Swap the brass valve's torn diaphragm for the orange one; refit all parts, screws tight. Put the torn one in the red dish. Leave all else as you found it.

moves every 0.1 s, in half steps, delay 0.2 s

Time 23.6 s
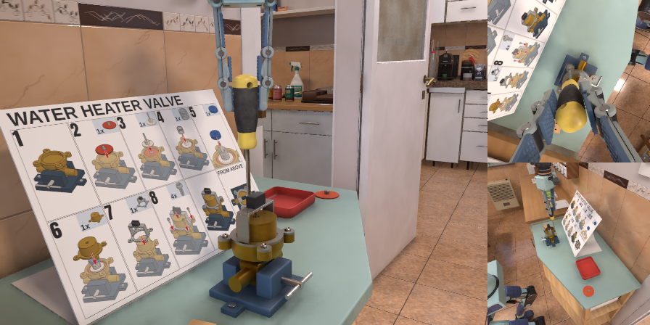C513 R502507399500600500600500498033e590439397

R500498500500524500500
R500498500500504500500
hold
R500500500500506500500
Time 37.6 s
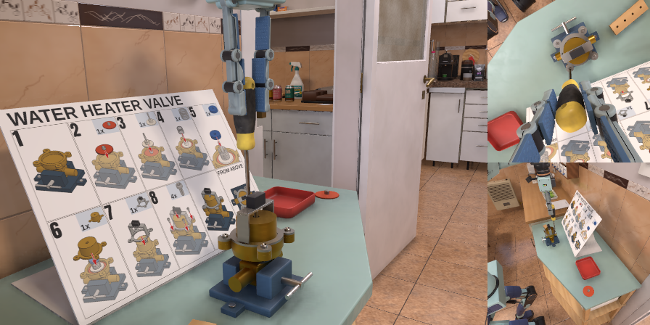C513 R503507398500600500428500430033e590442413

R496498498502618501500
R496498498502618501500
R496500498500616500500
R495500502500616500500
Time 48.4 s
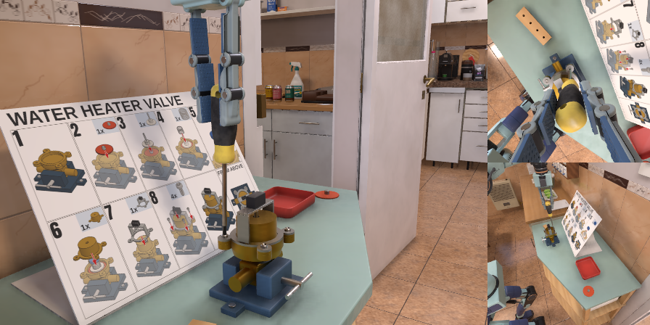C513 R493509384500600501424500565033e578446401

R503506503498388499500
R501506503498386499500
R501506503500384500500
R500504504498392499500
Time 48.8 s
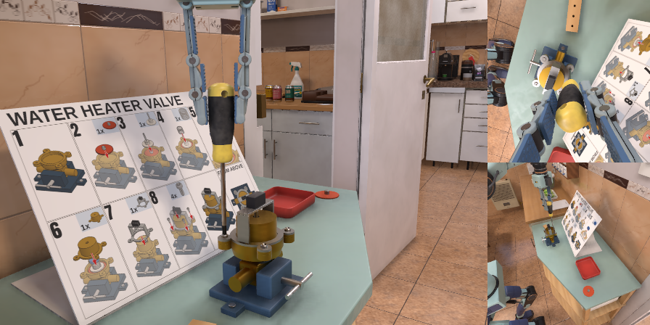C513 R494509384500600500401500485033e579447406

R498496504498432499500
R499488502498484499500
R501488498500546500500
R500494496502594501500
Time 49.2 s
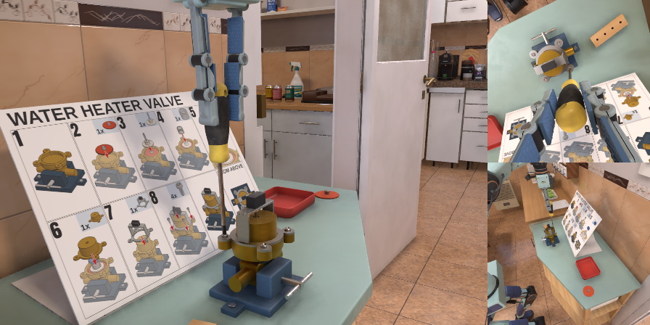C513 R494509385500600500436500423033e578448410

R498498495502614501500
R497498497502616501500
R496498498499618502500
R496500500499618502500
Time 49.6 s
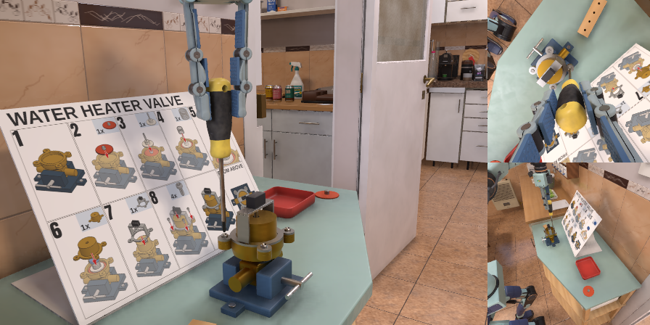C513 R494507384500600500404500471033e578447406

R496500500500614500500
R496500500500616500500
R497500501500618500500
R497498503500616500500e498500490
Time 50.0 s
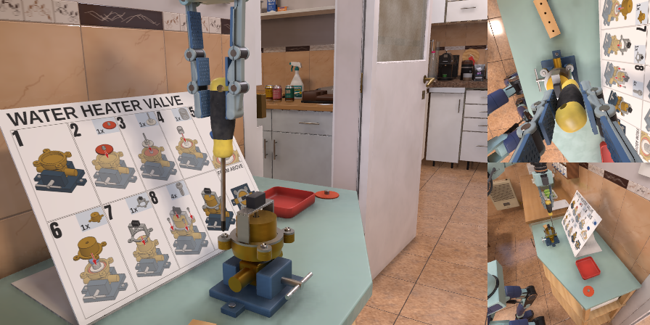C513 R493507384500600500417500556033e579446402

R497498503500618500500
R498500504502618501500
R501500503502616501500
R500498504500616500500
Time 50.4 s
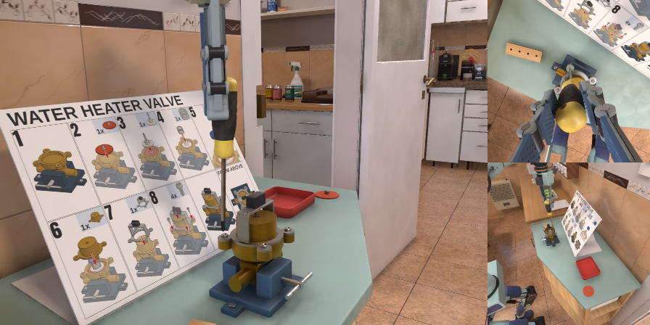C513 R493507384500600500493500600033e579445399

R500498504499618502500
R503500503500616500500
R503500503500616500500
R501500503500618500500
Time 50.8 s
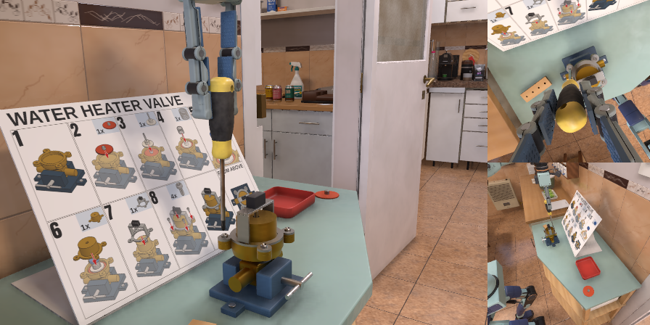C513 R493507385500600500574500568033e580444395

R504500502502618501500
R504498500502608501500
R503498499499568502500
R502500501500522500500
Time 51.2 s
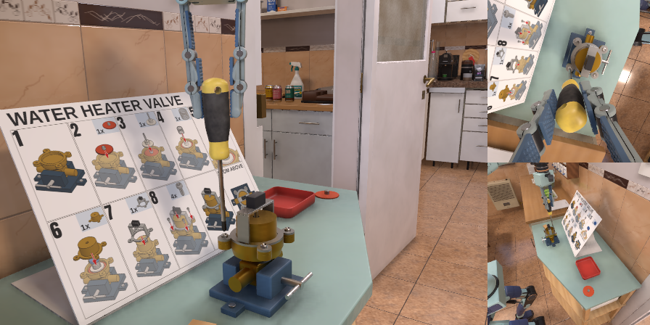C513 R493507386500600500599500485033e580444392

R499500502500504500500
hold
R500500500500506500500
R503502499500538500500
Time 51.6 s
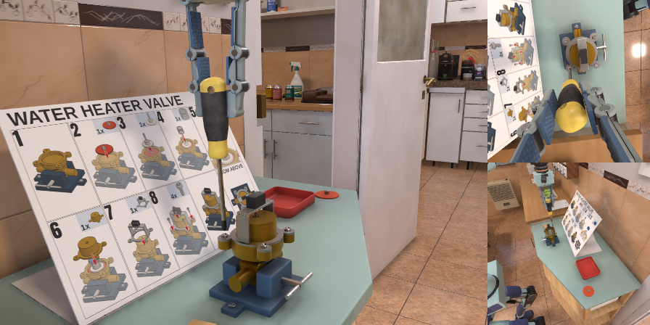C513 R494507386500600500590500456033e581443390

R503506499500564500500
R500510500500542500500
R500514500500498500500
R500510500500444500500
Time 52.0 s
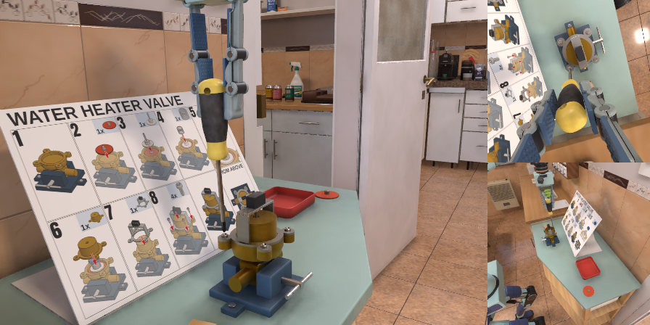C513 R494508386500600500575500434033e581443390

R497506501500404500500
R496506500500390500500
R496506500500388500500e494504524
R496506500500384500500
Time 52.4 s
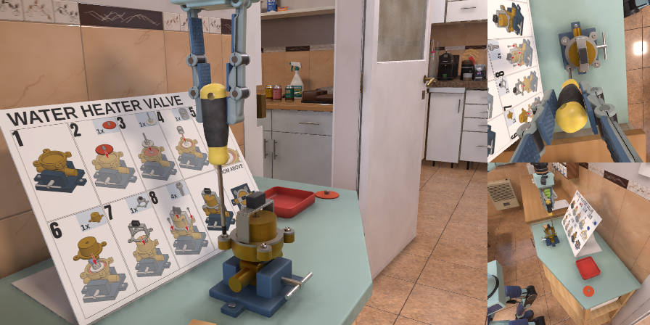C513 R494509386500600500593500463033e581443391

R496506500498384499500
R496506498500384500500
R497506497500386500500
R497506497500386500500
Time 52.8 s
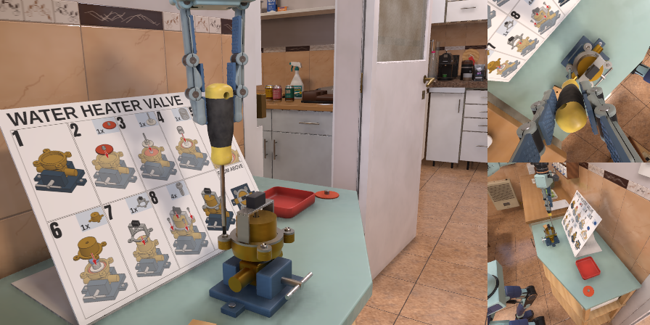C513 R493509385500600500588500547033e580444395

R499506497500384500500
R501506498500386500500
R501506498500386500500
R500506500498384499500
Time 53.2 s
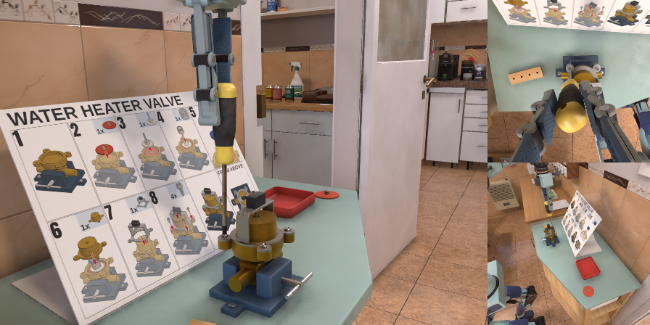C513 R493509384500600500522500598033e579445398

R500506500498384499500
R501506498500386500500
R503506499500386500500
R502506501499384502500
